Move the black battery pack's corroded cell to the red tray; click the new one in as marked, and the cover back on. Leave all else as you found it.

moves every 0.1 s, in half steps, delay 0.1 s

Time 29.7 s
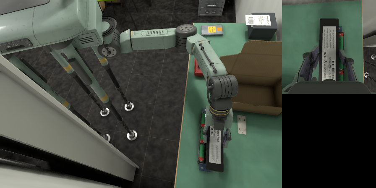C559 R542686302499591458402509520059e528658413

R481514521
R492508507
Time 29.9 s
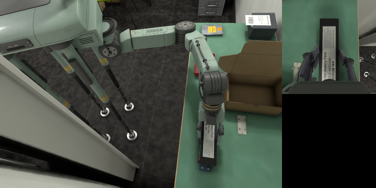C559 R538688307500590457403509520059e528659418

hold
hold
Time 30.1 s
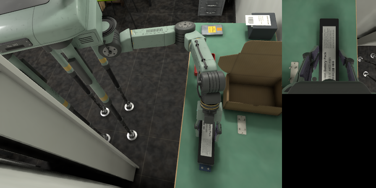C559 R537689308499591458403509521059e527660419

hold
R501508502
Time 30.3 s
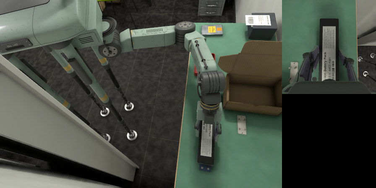C559 R537689308499591458403508521059e527660419

R503514501
R503516501
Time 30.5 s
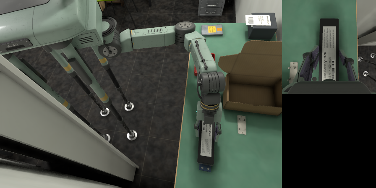C559 R537691308499591458403508521059e527661420

R502514499
R504508499
